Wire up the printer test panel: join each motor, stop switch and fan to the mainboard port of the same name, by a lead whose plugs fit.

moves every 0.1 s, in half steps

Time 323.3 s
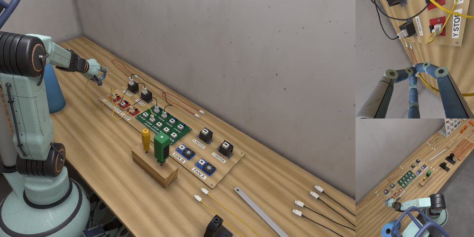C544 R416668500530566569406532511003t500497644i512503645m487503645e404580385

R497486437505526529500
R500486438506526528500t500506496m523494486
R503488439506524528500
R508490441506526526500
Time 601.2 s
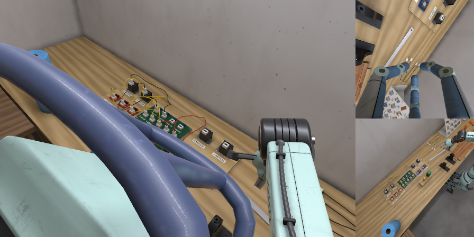C544 R568634341529589535562455564026t500479647i518511646m482511647e526581232

B558492501
B551493501
B541495500
B530496500
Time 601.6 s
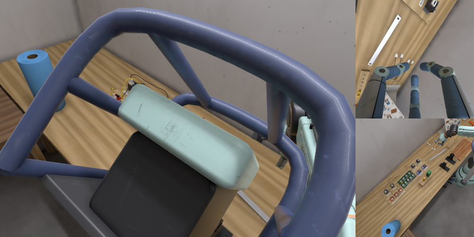C544 R585634354529589535562455564026t500479647i518511646m482511647e543581247

B516498500
hold
hold
hold
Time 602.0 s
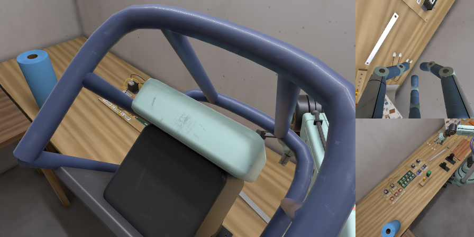C544 R586634355529589535562455564026t500479647i518511646m482511647e546581249

hold
hold
hold
hold
R511514495499504503500t500505500i496497500m505497500
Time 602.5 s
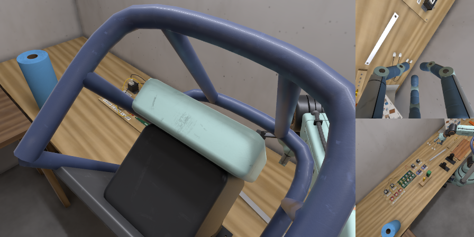C544 R586634356529589535562455564026t500479647i518511646m482511647e546581249

R521530493497508508500
R526536490494516516500t500505500i496497500
R530538488492522521500t500501499i499499499m502499499
R533540489491524524500t500509496i488493494m512493494
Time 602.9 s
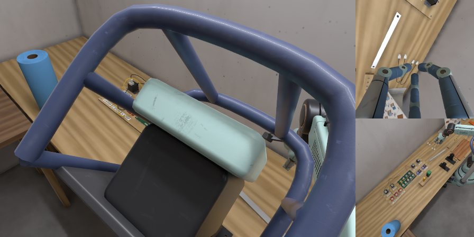C544 R592641353523593529573464559016t500484646i514508646m486508647e548581253

R530542488492526526500t500502500i498499500m502499500
R530542488492526526500t500509496i488493494m512493493
R530540488494526525500t500517490i479488485m521488484
R533540489494526525500t500502499i497498498m504498498
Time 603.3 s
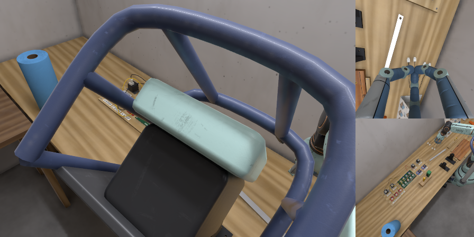C544 R598650351509598520588483544000t500492643i506503642m495502642e552584261

R532540488494524525500t500495503i506504504m493505504
R530540488495524527500t500494503i507505504
R530540488495526527500t500496502i505504503
R532542488495524527500t500498501
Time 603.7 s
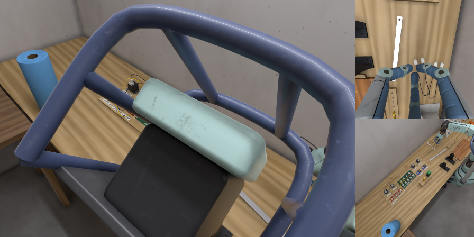C544 R604659348493599515596503527010t500486646i512506646m489507646e558587267

R532540488497524526500
R532542488497524526500
R530540488497524526500
R529540487497524528500
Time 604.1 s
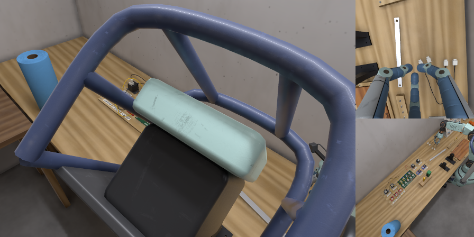C544 R610668345476596515597522509012t500486646i512507646m488507646e567592272

R529542487498524529500
R532542488500522529500
R532540488499522527500
R529540487500522529500
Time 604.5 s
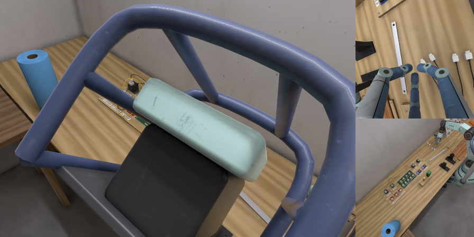C544 R616676343459589520590543492012t500486646i512507646m488507646e577599276

R529542487500522529500
R527542487502522528500
R525544488503522530500
R522546490503520530500
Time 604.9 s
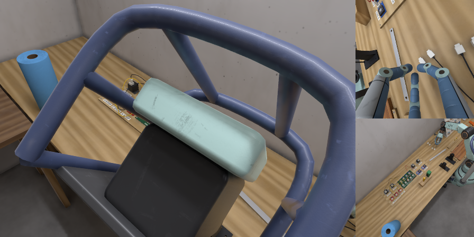C544 R622685340445578529576561479012t500486646i512507646m488507646e588607277

R518548492502518532500
R513550494502516532500
R507550497503514530500
R498548501502510519500
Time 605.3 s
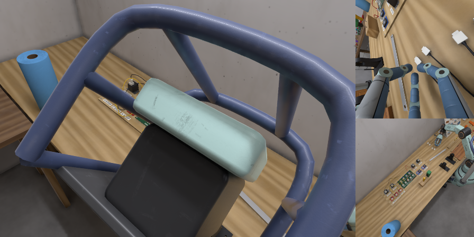C544 R624695339432563537556578471012t500486646i512507646m488507646e598618278

R494542505502504508500
R493526503
R498512501
R500502500
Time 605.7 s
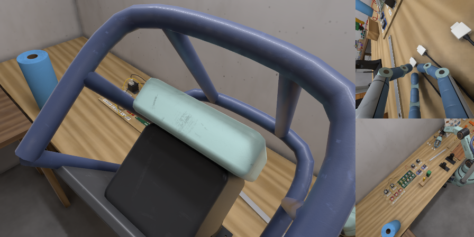C544 R623701340430560539553580471012t500486646i512507646m488507646e600621279

hold
hold
R498502501498502501500
R496506502
R495508503500502500500
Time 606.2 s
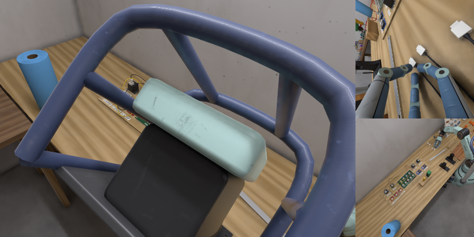C544 R623702340431560539552580470012t500486646i512507646m488507646e600621279

R493508503
R493508503500502500500
R493508503500504500500
R496508502
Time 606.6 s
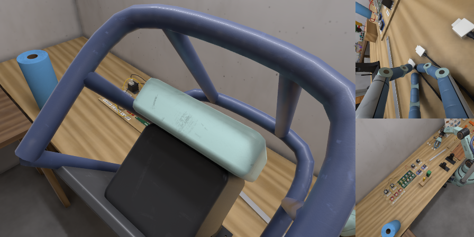C544 R621704341431560541552580469012t500486646i512507646m488507646e599620280

R498508501
R500500500
Ri500501501m500501501
Rm500501501
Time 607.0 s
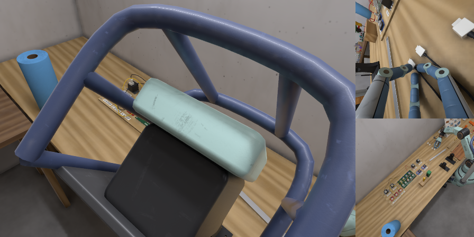C544 R621704341432560541552580469012t500486646i512507647m488507647e599620279

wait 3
Rt500498500i502502499m498502500
R498498501t500491500i509506499m491506500
R498496501i509506500m489507500
R498496501i506504500m489507500
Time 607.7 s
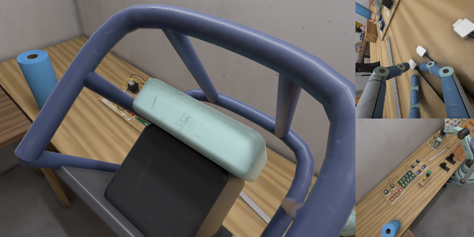C544 R621703341432560541552580469027t500478646i519511646m481510646e599620279

R498498501i503502501m492505500
R496498502
R493498503m496503501
R490500507
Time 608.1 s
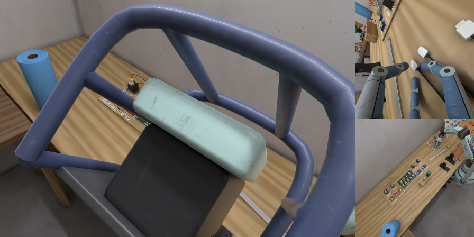C544 R620703341432560541552580469033t500477646i520512647m476513646e598619280

R488500508m499502501
R486500509m500501501
R485500509m501501502
R486502509m502501501
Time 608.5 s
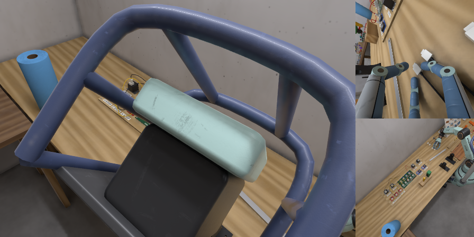C544 R617703343432560541552580469033t500477646i520512647m476513647e597618280

Rm503501501
Rm503501501
R498500501m503501501
hold
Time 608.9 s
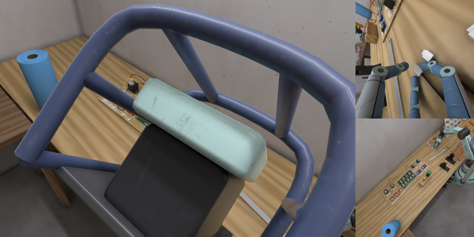C544 R616703343432560541552580469031t500477646i520512647m479512648e596617280

Rm502501500
hold
R500504500
R500508500m501501499
R501508502
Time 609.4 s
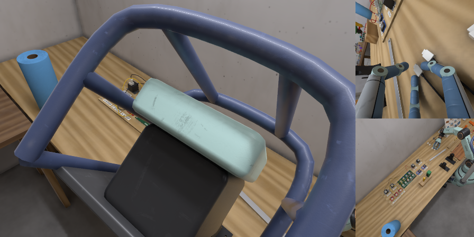C544 R616703343432560541552580469029t500477646i520511646m481510647e597618281

R501498502i499501500
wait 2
Rm499500500
hold
Rm498500500
R500502500t500504500i496497500m503497500
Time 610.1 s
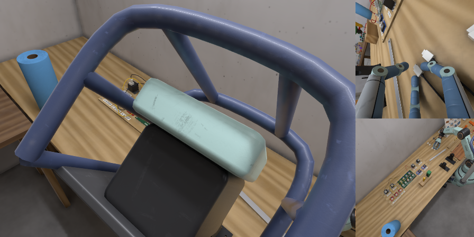C544 R616703344432560541552580469030t500477646i519512646m481512646e596618281

hold
R500504500t500504500
R500504500t500504500i496498500m504498500
R500506500t500504500i496498500m504498500
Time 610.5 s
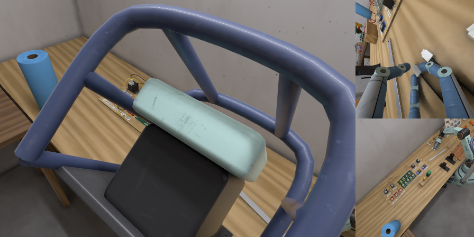C544 R616704344432560541552580469021t500481646i516509647m483509646e597618281

Rt500504500i500501500m500501500
R498506501t500504500
R498506501t500504500
R498508501t500504500
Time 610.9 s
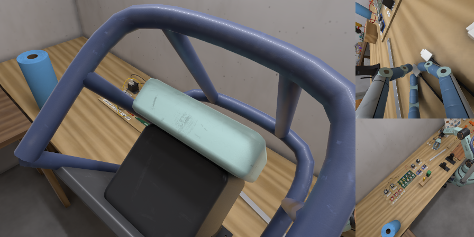C544 R616704344432560541552580469016t500486646i516506646m484506646e597618281

R498508501t500504500
R498510501t500504500
R498510501t500504500
R498510501t500504500
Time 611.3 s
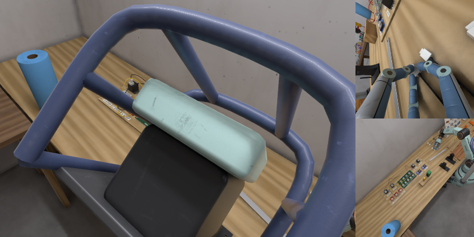C544 R617705343432560541552580469012t500491646i516504645m484504645e597618281

Rt500504501
Rt500502499i496503500m503504500
Rt500508495i488499496m511499496
Rt500514490i481494490m519495491
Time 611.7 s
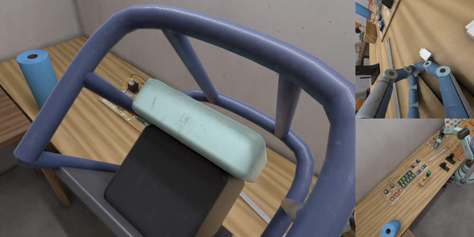C544 R616705343432560541552580469009t500493646i515503645m485503644e597619281

Rt500515490i479494489m520494490
Ri480494489
hold
Rt500513492m519495490
R498504501
R498498501
R498490501
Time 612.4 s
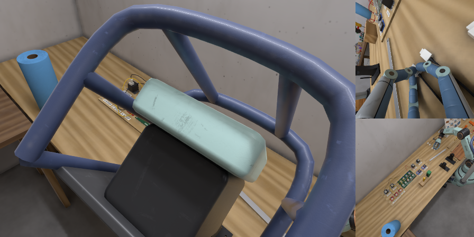C544 R616705344431560541552580469005t500497643i514504645m486504644e597618281

R500482500t500510494
R500482500t500508495i479493488m520493488
hold
hold
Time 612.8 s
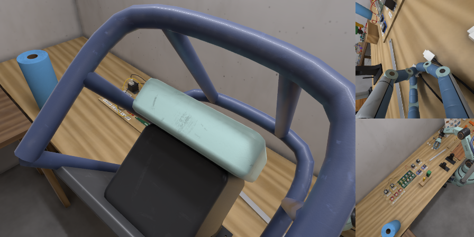C544 R616702344432560541552580469005t500498643i514504645m486504645e596617280

hold
R498480501500498496500
R497460503499494489500t500507496i478493487m521493488
R487452510498486481500
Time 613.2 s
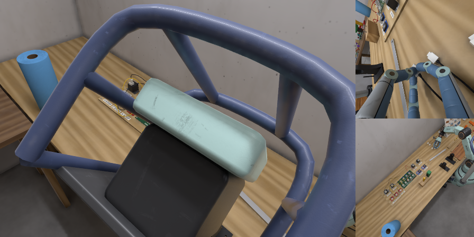C544 R616697344434564539557577470005t500498643i514504645m486504645e594614280

R475456518494482474500
R465462529493478470500
R461466536494476472500
R460470538495474471500
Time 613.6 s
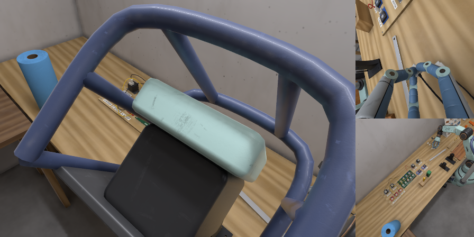C544 R609689350444579525576561479005t500498643i514504645m486504645e584607281

R461472540497474470500t500506497i478494487m522493487
R461472540500476471500
R459470541500476471500
R459470541500476471500i477494487m522494487
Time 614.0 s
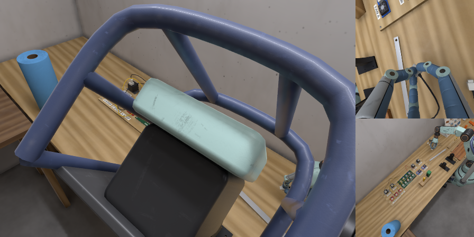C544 R600683358458590515590543495005t500498644i514504645m486504645e575602284

R460470543502476471500
R460470543504476471500t500505497i477494486
R458470544506476471500
R456472543506478471500
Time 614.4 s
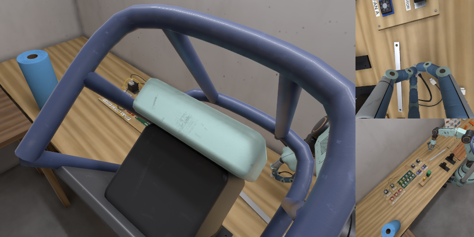C544 R592677368477596512597522513005t500498644i514504645m486504645e566599285

R454472543506478471500
R454476548506476471500
R455480550507476472500
R454486552507476472500t500504498m523494486
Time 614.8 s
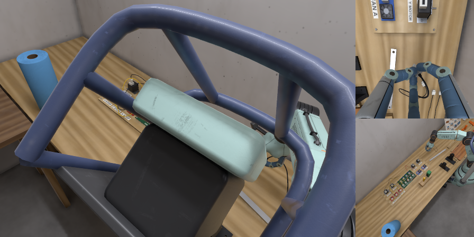C544 R582672378496599515595500530005t500498644i514504645m486504645e559597287

R452490553507476472500i476494486
R449494557509476472500
R450496558509476472500
R450498558510476473500
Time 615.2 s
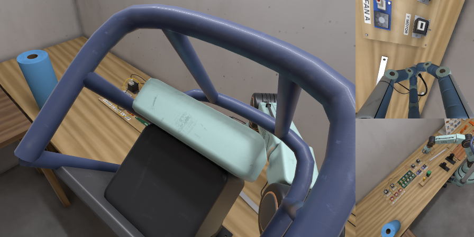C544 R572671391513597521586478547005t500497644i514504645m486504644e552598291

R450500558510476473500i476495486m523495486
R448502559510474473500
R448508559510474473500
R453526555508476474500t500503498i477495486
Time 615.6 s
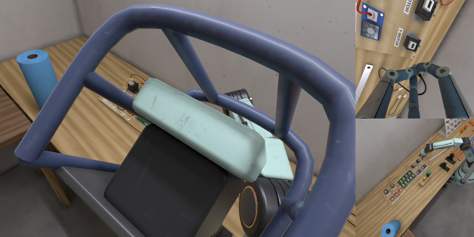C544 R561672403527591531569459559005t500498644i514505645m486504644e546601297

R458546548506480475500
R474554530504488485500
R492550510
R500530500
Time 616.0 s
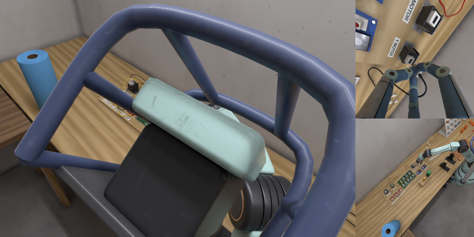C544 R557682409532588535561452563005t500497644i514505645m486504644e542605302

R502512499500500500500
Ri476495486
Rm524496486
hold
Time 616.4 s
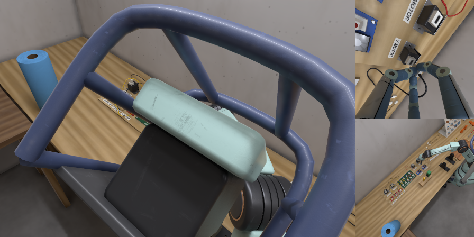C544 R557683409532588535561452563005t500497643i514505645m486504644e542606302

hold
Ri476495485
hold
hold
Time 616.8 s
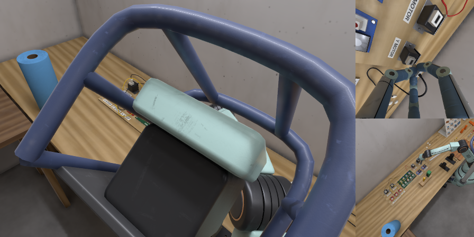C544 R557683409532588535561452563005t500497643i514505645m486504644e542606302

R500506500498500501500t500503499
R500510500496500502500
R500512500496500502500
R498512501m524495485
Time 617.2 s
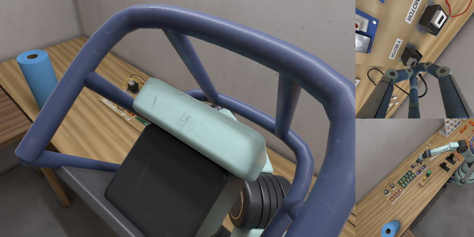C544 R557685409532589534561454564005t500498644i514505645m486505644e542607303

R498508501498500501500
R500506500
R500504500
R500504500i475495485
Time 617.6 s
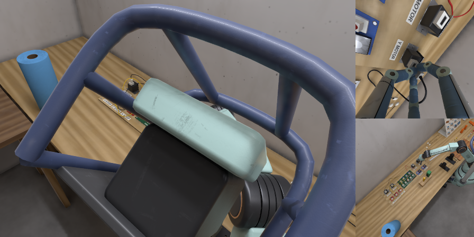C544 R557686409531589533561455565005t500498644i514505644m486504644e542607304

R500504500
R500504500t500511493i480492489m519493490
R500504500
hold
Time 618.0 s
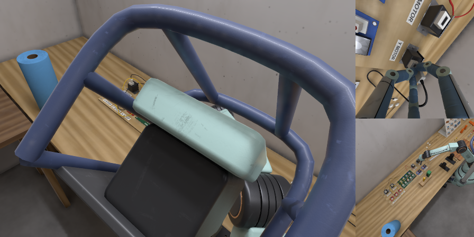C544 R557687409531589533561454565004t500499643i514504645m486504644e542608304

hold
hold
R500502500
hold
R500504500
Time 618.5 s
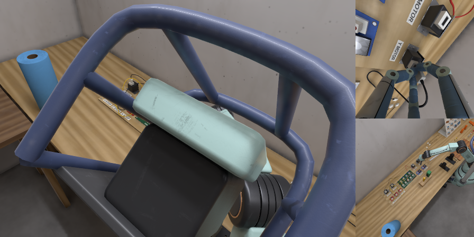C544 R557687409531589533561454565004t500499643i514504645m486504644e542608304

R500504500
hold
hold
hold
R500504500m520493489
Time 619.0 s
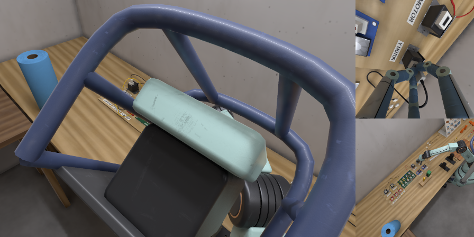C544 R557688409531589533561454565004t500499643i514504645m486504644e542608304

R500508500
R500510500
R500510500
R500510500i479492488
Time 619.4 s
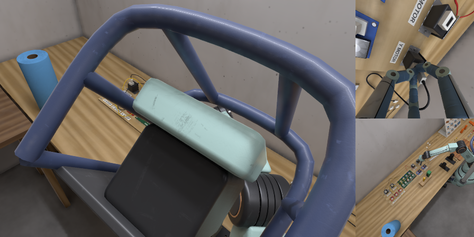C544 R557690409532589533561454564001t500502641i511503643m489503643e542608305

R500510500i482493490
Rt500502499i488496494m511496495
Rt500498501i493499497m506499498
Rt500495503i497501500m502501500
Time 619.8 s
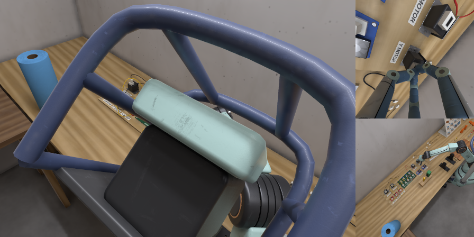C544 R557690409532589533561454564001t500501642i511504644m489504644e542608305

R501512502m502501500
R501502502500500500500
R501500502
hold
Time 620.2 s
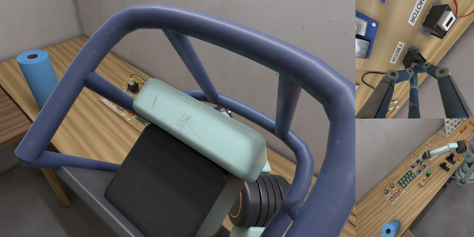C544 R557690409532589533561454564001t500500643i512505645m487504644e542608305

hold
hold
Rt500496502i498501499m502502500
Ri499502500m501502500
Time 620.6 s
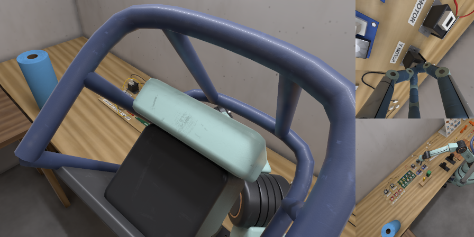C544 R557690409532589533561454564002t500500643i512505645m487505645e542608305

Rt500495504i502503502m498504502
Rt500496502i498501500m502501500
Rt500500501i492497497m507498497
Rt500502499i490495495m509496496
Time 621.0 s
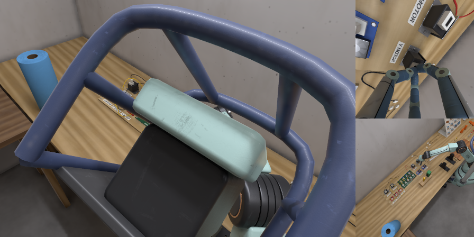C544 R557690409532589533561454564001t500500643i511506645m489506645e542608305

Ri491495495m508495496
Rt500499501i496498498m503498499
Rt500497502i499500500m501500500
hold
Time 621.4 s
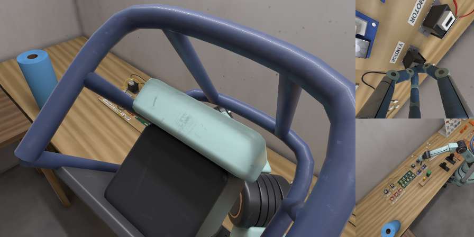C544 R557690409532589533561454564001t500500644i511506646m489507645e542608305

Rt500498501i498499499
Rt500501499i493496496m506497497
Rt500502499i492496496m507496496
Rt500501500i494497497m505497497
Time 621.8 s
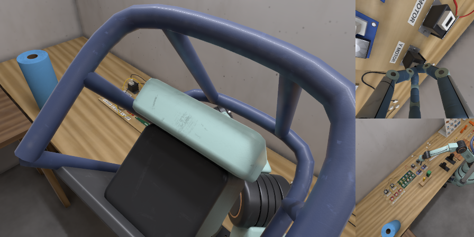C544 R557690409532589533561454564001t500500643i511506645m489506645e542608305

Rt500498501i498499499m501499499
hold
Rt500498501
Rt500496503i499500501m500500501
Ri498499501m501499501
Ri497499501m502499501
Rt500490503i500501500m500500501
